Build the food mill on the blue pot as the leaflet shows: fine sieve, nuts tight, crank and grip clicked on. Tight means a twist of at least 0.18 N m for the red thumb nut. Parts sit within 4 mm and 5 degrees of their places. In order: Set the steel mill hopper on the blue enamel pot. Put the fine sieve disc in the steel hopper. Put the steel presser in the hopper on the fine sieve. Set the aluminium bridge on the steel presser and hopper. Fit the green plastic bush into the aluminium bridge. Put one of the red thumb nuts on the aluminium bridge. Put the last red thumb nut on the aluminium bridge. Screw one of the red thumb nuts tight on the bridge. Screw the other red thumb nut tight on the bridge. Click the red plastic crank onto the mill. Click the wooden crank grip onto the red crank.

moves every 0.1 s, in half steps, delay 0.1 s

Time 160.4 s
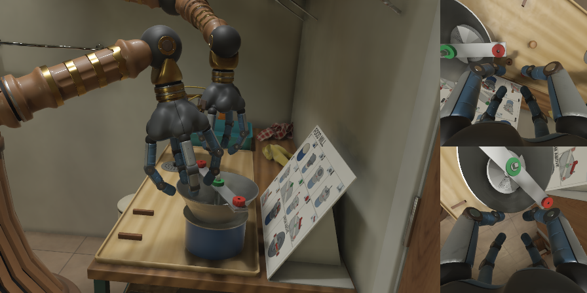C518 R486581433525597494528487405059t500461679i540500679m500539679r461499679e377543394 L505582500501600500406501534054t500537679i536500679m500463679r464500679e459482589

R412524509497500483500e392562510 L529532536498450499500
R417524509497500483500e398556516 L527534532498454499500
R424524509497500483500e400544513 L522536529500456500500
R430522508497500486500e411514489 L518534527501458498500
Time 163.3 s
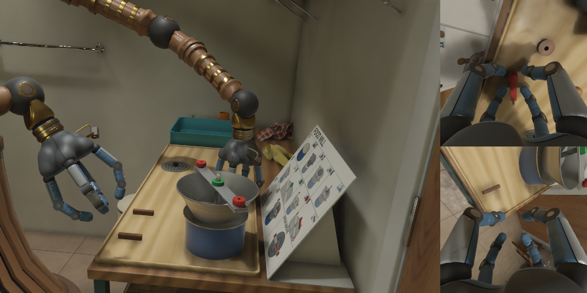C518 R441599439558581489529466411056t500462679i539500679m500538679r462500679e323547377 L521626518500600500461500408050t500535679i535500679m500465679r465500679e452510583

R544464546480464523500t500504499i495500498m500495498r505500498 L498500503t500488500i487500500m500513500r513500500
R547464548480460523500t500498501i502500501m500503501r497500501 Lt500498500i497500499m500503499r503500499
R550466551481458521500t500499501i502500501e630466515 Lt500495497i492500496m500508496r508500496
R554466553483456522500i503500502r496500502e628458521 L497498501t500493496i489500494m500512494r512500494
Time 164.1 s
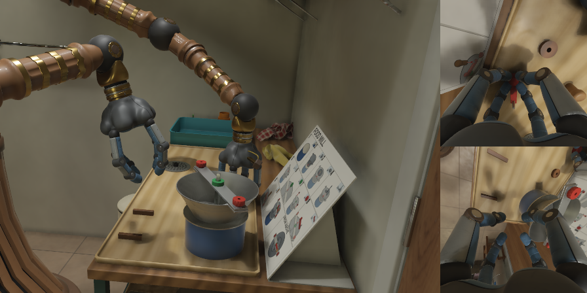C518 R463585460533594493585467459053t500463679i537500679m500536678r464500679e377531383 L522627518500600499461499408018t500519678i519500677m501480678r480501678e452511583

R562474558493450522500e603432547 L497490505
R563478557494450520500e593438555 L496474509r514498492
R566482556496448521500 L492460526
R569486556498448521500 L487454556
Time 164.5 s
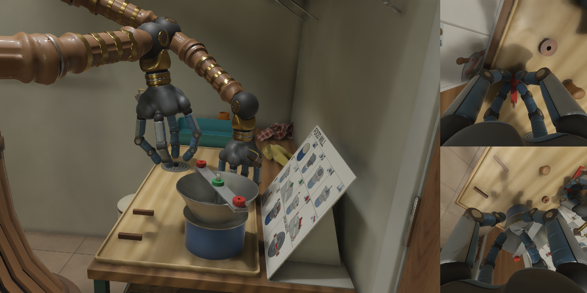C518 R476580473518598496598482497053t500463679i537500679m500536678r464500679e400516393 L522625519500600499461499408018t500519678i518500678m501481678r480501678e452509585

R562492551499452519500 L483458575
R553502540500460514500 L483470573
R538510526502470508500 L488480554i488501494r515497492
R522518507502480504500 L491490532502500501500
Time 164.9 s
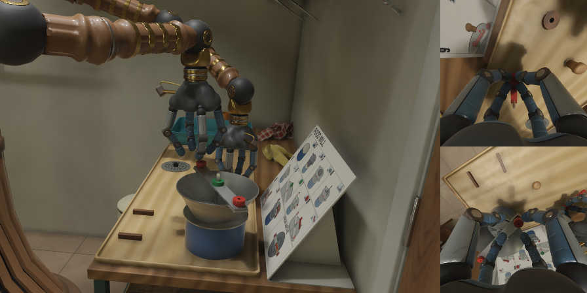C518 R490579484503600498595498533053t500463679i537500679m500536678r464500679e415507409 L519617533501600499461499408018t500519678i518500678m501481678r480501678e452503602

R508518496501490503500 L493496514
R500510493502496501500
hold
hold
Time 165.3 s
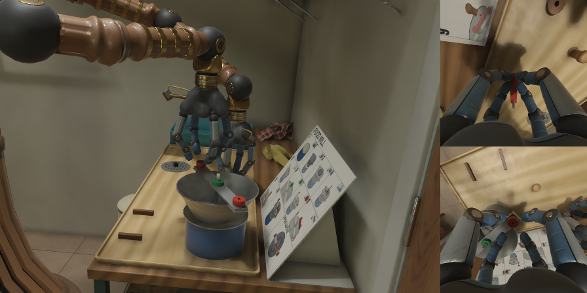C518 R493583485499600500591501542053t500463679i537500679m500536678r464500679e417507414 L518616538500600499461500408018t500519678i518500678m501481679r480501678e451502607

Li488501493m497515492r515496492
hold
hold
R497498498 L498498496
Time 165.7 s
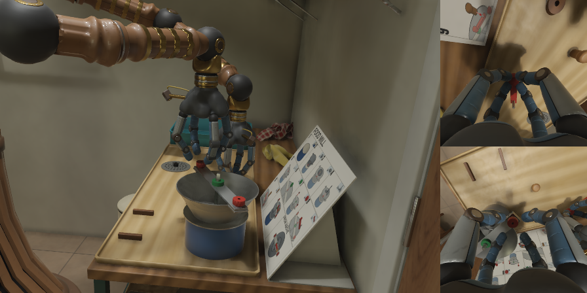C518 R493583485500600500591500542053t500463679i537500679m500536678r464500679e417507413 L518616538500600500461500408018t500519678i518500678m501481679r480501678e451502607

hold
hold
R497498498
hold
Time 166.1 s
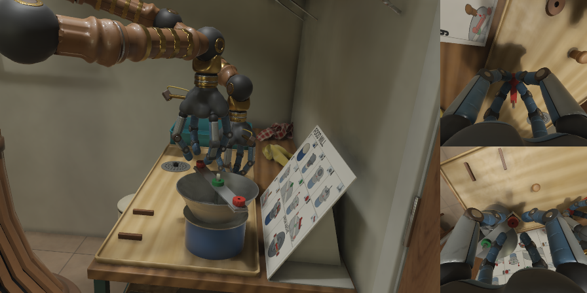C518 R493583485500600500591500542053t500463679i537500679m500536678r464500679e417507413 L518616537500600500461500408018t500519678i518500677m501481679r480501678e451502606

R497500498t500501500i498500500m500499500r502500500 Lt500492496i488501494m496515492r515495492
R496514499t500507500i493500500m500493500r508500500e501502506
R494530498t500511500i489500500m500489500r512500500e500508507
R495526497t500511500i488500500m500489500r512500500
R497512498t500512500i488500500m500488500r512500500
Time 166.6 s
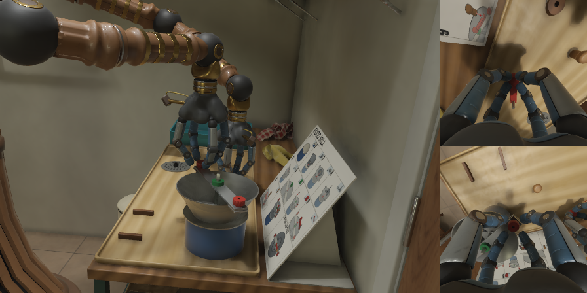C518 R493587485500600500591500542037t500472679i529500679m500529679r472500679e417508413 L518616537500600500461500408018t500518678i518500678m501480679r480501678e451502606

Rt500502499i496500498m500497498r504500498
Rt500501500i499500500m500499500r502500500
Rt500502499i496500499m500497499r505500498
Rt500507498i490500497m500490497r511500496
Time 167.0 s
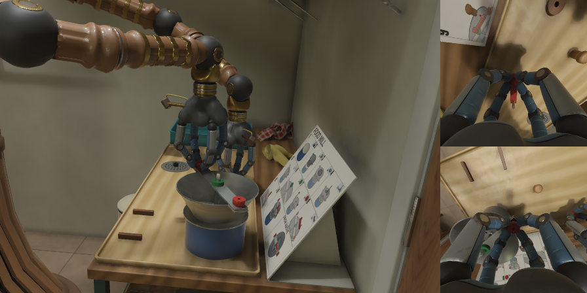C518 R493588485500600500591500542027t500477678i523500678m500524678r477500679e416509413 L518616537500600500461500408018t500518678i518500678m501480679r480501678e451502606

Rt500510496i486500494m500486494r515500493 Lt500493496i489501494m495515491r515494491
Rt500507497i490500495m500490495r512500494
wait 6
R497498498499510497500
R497498498499520497500
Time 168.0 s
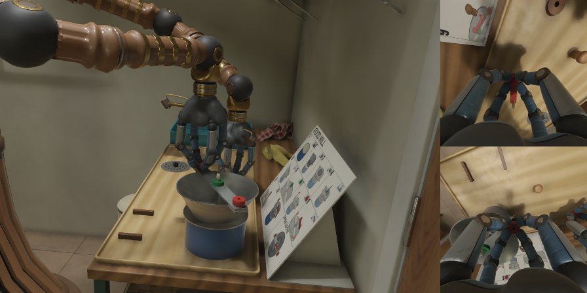C518 R493588485500600500591500542022t500479678i521500679m500522678r479500679e416509413 L518616537500600500461500408018t500518678i518500678m501480679r480500678e451502606

R497498498500528500500
R497498501502534501500t500507496i488502493m498489494r512498493 Lt500494497m494516491r515493491
R497498501500536500500t500508496i486503493m497487494r514497493
R497498498500536500500t500509495i485504492m496485492r515496492
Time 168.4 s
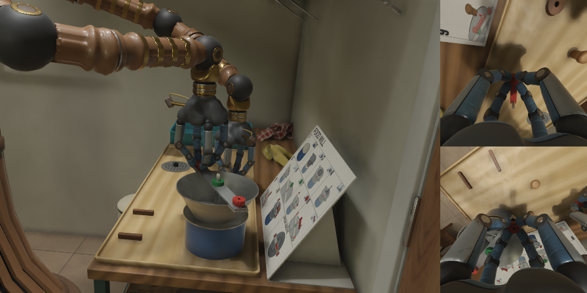C518 R493588485500600500597500523023t500479678i521498679m502522678r479502679e416511414 L518616538500600500461500408018t500518678i518500678m501480679r480500678e451502606

R497498498500536500500r515495492e503504509
R497498498500538500500i485506492m494486492r515494492
R497496498500538500500i485507492r514492492 Li490502495
R497496498501536498500
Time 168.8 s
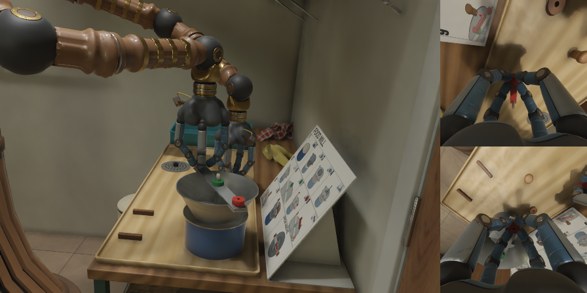C518 R493588485500600500600500496022t500480678i521496678m504521678r480503678e415513414 L518616538500600500461500408018t500519678i518500678m501480679r480500678e451502606

R496498499501536498500i486509492m491486493r514491493
R496498499500538500500e502504508
R496496499500538500500i486511493m489486493r514490493
R496496499500538500500
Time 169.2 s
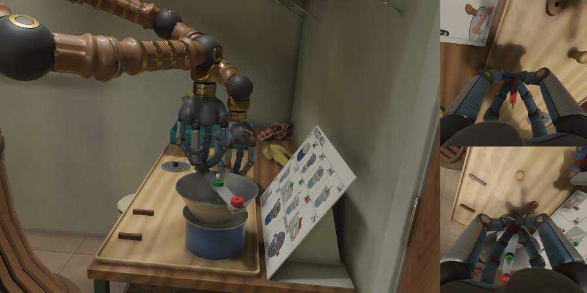C518 R493588485500600500595500469022t500480678i520496678m505522678r480504678e414515415 L518616537500600500461500408018t500519678i518500678m501480679r480500678e451502606

R495498497500538500500i488512494m488486493r515487492
R495498497500538500500
R495498497500540500500
R496498499500538500500e501506510
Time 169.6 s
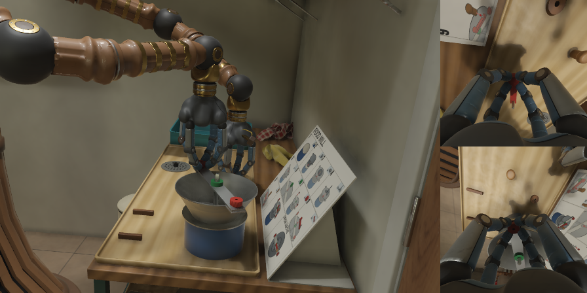C518 R493588485500600500583500445021t500480678i520498678m504521678r478505679e414517416 L518616538500600500461500408018t500519678i518500678m501480679r480500678e451502606

R496498499500524500500
Ri487507492m492486492r516493491
hold
hold
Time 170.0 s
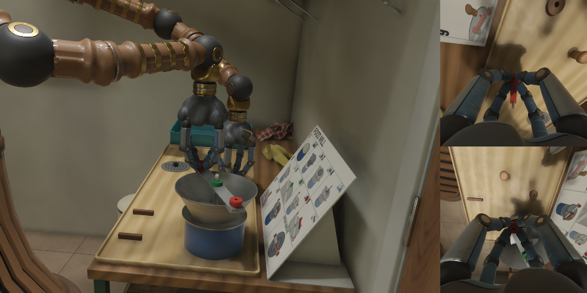C518 R493588485500600500572500431022t500480678i521501678m500521678r479500679e413518416 L518616537500600500461500408018t500519678i518500678m501480679r480500678e451502606

Rt500505498i492504496m496492496r509496496
R496496499t500501500i499500500m500499500r501500500
Rt500499500i501500500m500501500r499500500
Rt500498500i501501500m499501500r498499500
Rt500498499i502501499m499501499r498499499
R498494499t500497500i502501500m499502500r497499500
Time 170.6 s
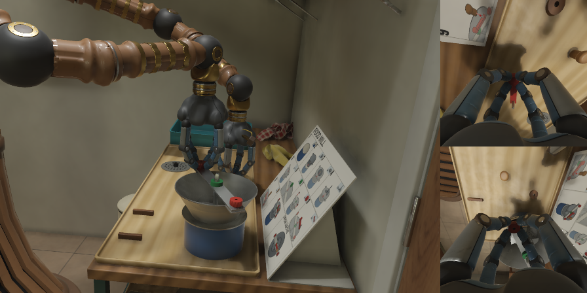C518 R493587485500600500572500431026t500478678i523500679m501524679r477500679e413518416 L518616537500600500461500408018t500519678i518500678m501480679r480500678e451502606

R498480499t500492500i508500500m499508499r491499499
R492464497499502497500t500486501i513500501m499514500r487500500 L497494498
R465464488501500488500t500486500i514499500m499514500r486500500 L498478496e502502494
R434472480502500479500t500491500e450522428 L497462493500502500500
